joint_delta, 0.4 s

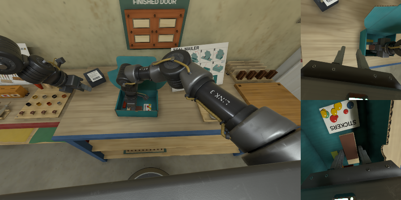R joints 88 -16 -120 56 -64 15 83, 546 59 17, 0 0 -100, -99 12 1, 44. L joints 112 54 -113 117 -54 -4 -41, 553 287 210, 39 -28 -88, -27 -95 18, 35. Torso joints 753. Base. Camera 125 -7 623, 62 -6 -78, -9 -100 0

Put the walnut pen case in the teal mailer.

R586527538578466534534500 L501500500500499501501500 T499 B500500500
